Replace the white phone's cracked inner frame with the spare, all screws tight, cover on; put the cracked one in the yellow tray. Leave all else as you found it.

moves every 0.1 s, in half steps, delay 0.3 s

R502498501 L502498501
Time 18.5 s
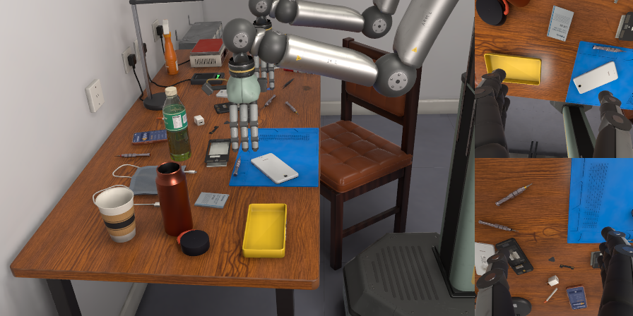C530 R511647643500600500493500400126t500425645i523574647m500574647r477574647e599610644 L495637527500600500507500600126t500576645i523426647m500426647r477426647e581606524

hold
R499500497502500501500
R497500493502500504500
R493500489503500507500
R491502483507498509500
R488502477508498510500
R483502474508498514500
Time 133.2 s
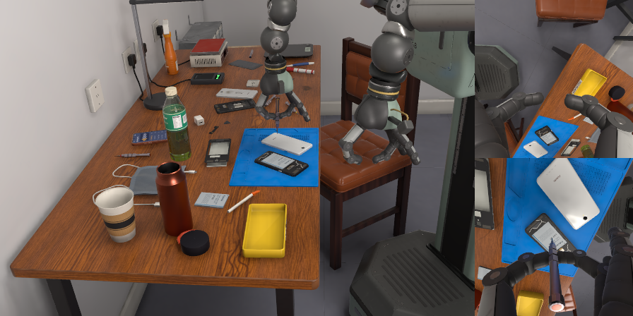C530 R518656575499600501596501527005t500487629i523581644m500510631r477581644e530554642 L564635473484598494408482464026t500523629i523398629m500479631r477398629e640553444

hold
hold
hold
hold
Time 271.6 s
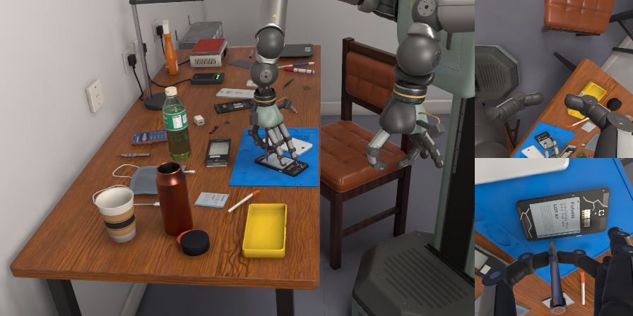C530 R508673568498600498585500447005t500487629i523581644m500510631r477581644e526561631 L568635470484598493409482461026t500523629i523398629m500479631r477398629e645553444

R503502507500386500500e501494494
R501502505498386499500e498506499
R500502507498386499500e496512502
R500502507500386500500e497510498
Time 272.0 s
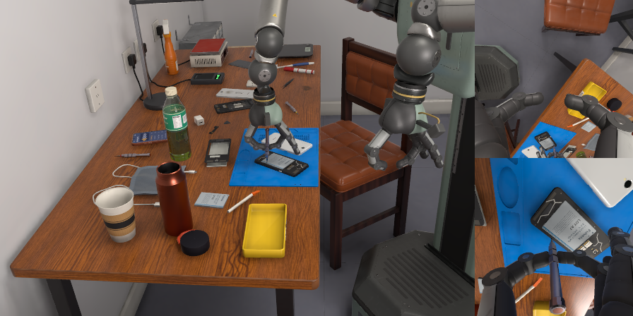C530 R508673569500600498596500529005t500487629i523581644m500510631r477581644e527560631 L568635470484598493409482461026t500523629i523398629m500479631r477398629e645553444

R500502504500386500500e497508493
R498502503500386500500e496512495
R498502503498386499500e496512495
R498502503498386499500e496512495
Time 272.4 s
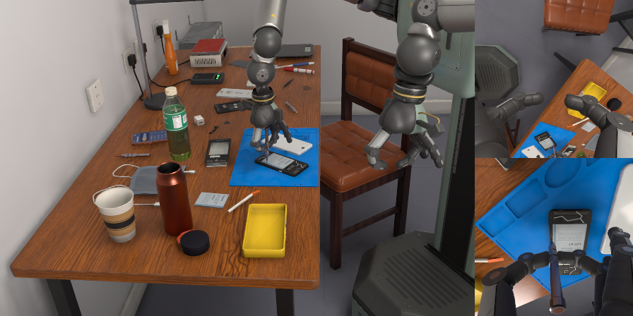C530 R508673570502600499532500595005t500487629i523581644m500510631r477581644e526561631 L568635470484598493409482461026t500523629i523398629m500479631r477398629e645553444

R499502502500386500500e495514492
R499502502500382500500e495516492
R498502499500380500500
R497502501500382500500
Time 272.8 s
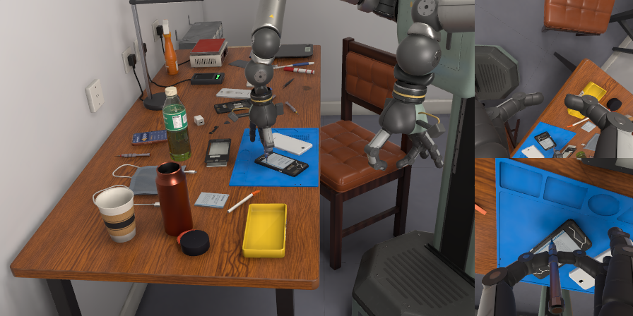C530 R507673570502600501460500592005t500487629i523581644m500510631r477581644e526563631 L568635470484598493409482461026t500523629i523398629m500479631r477398629e645553444

R499502502500402500500
R502502501500450500500
hold
R501502503
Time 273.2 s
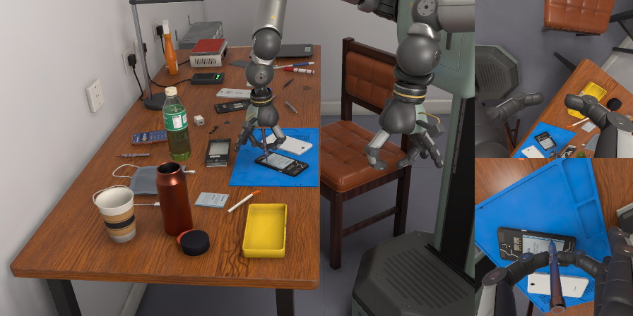C530 R506673570500600503405500532005t500487629i523581644m500510631r477581644e526560628 L568635470484598493409482461026t500523629i523398629m500479631r477398629e645553444

hold
R501498503
R501490503
R501486503500522500500
R503490502500568500500
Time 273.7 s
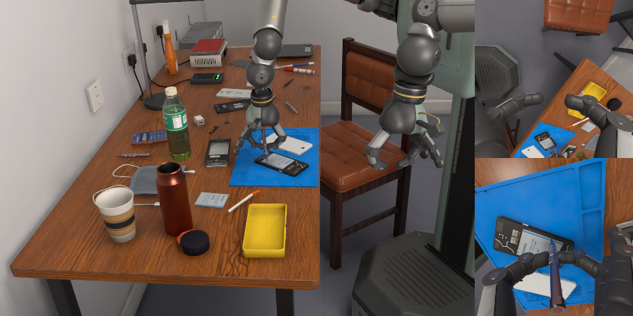C530 R506673570500600503403500526005t500487629i523581644m500510631r477581644e527560627 L568635470484598493409482461026t500523629i523398629m500479631r477398629e645553444

R505496503500604500500e484546528
R504498505500618500500
R504500505500620500500
R506498501500618500500
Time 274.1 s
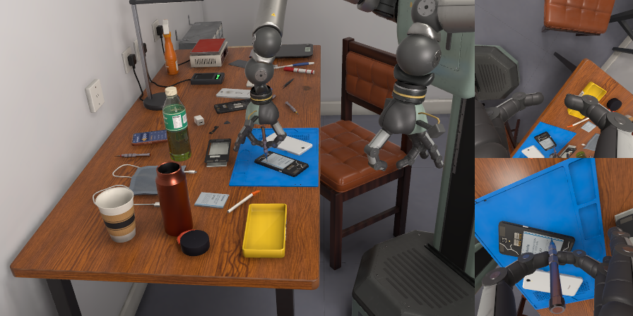C530 R507672570502600502424500565005t500487629i523581644m500510631r477581644e525564631 L568635470484598493409482461026t500523629i523398629m500479631r477398629e645553444

R506498501500618500500e496520511
R505498499500618500500
R505500499500618500500e497516505
R504500498500618500500
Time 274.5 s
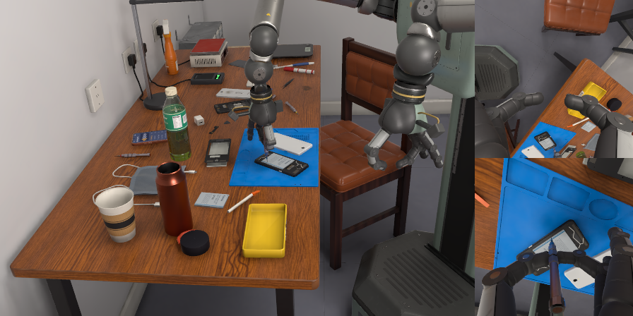C530 R507672570503600500492500600005t500487629i523581644m500510631r477581644e524570636 L568635470484598493409483461026t500523629i523398629m500479631r477398629e645553444

R504498498500620500500
R504498498502620501500
R501498498502618501500e498512496
R499498497500618500500e500500493
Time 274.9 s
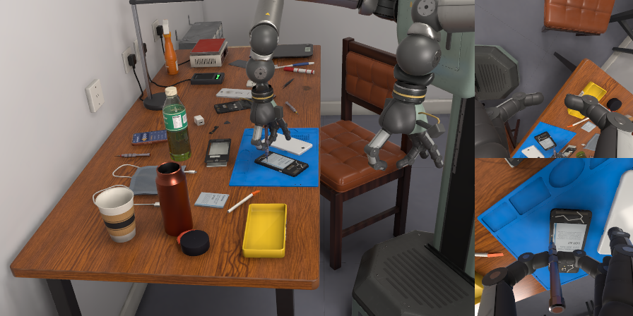C530 R508672569502600497580500560005t500487629i523581644m500510631r477581644e523574639 L568635470484598493409483461026t500523629i523398629m500479631r477398629e645553444

R499498497500620500500e501492491
R499500497500620500500e500496493
R499498497500618500500e500496488
R498498499500618500500e500496488
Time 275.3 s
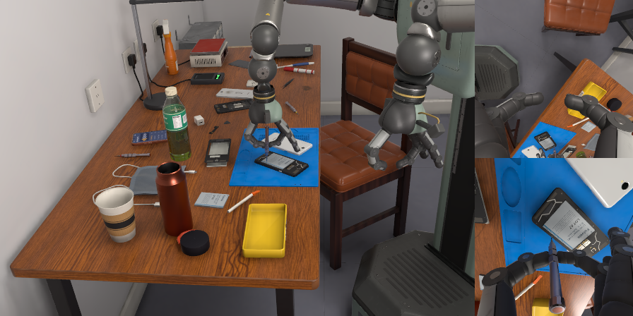C530 R508672569500600497599500487005t500487629i523581644m500510631r477581644e523575638 L568635470484598493409483461026t500523629i523398629m500479631r477398629e645553444

R497498501500620500500e501490487
R496500502500618500500e501492487
R496498502502618501500e501490487
R498498503502620501500
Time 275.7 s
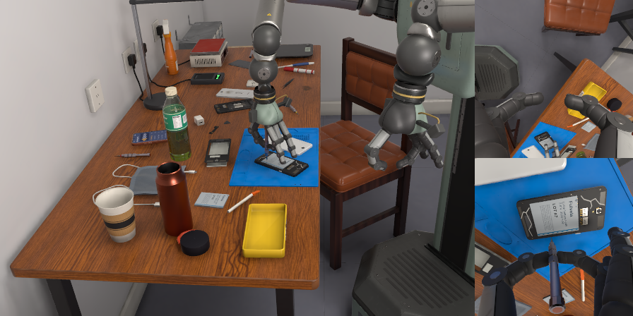C530 R507672568498600499542500409005t500487629i523581644m500510631r477581644e523574636 L568635470484598493409482461026t500523629i523398629m500479631r477398629e645553444

R498498503500620500500e500498488
R500500504500618500500e500500493
R500496504499618502500e499506495
R500498507499618502500e500500496
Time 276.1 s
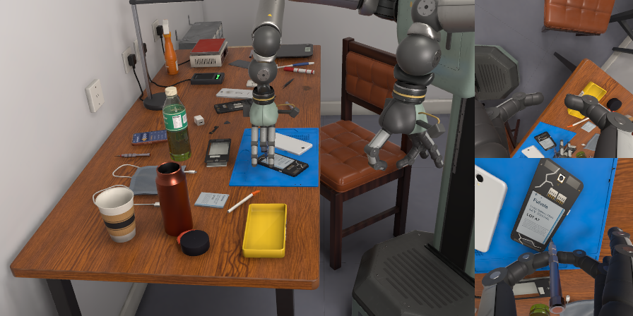C530 R506672568497600501466500406005t500487629i523581644m500510631r477581644e523573634 L568635470484598493409482461026t500523629i523398629m500479631r477398629e645553444

R501498505500596500500
R501498503500550500500
hold
hold
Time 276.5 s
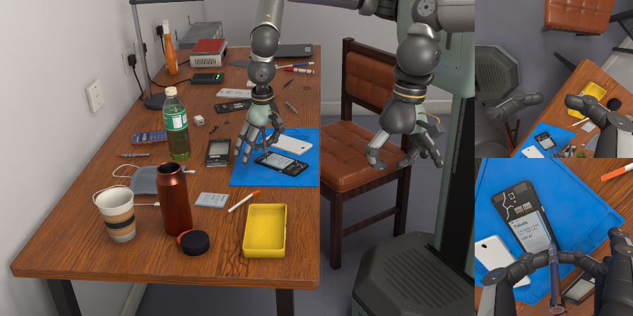C530 R506672569499600503406500465005t500487629i523581644m500510631r477581644e523573634 L568635470484598493409483461026t500523629i523398629m500479631r477398629e645553444

hold
R503508502
R503516502
hold
